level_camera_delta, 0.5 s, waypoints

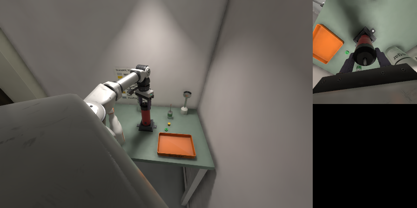R -73 396 543, -1 100 0, -79 -1 61, 59. Base. Head 46 35. Camera 1479, 0 57 82, 100 0 0

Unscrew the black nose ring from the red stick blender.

R500500500500511500513
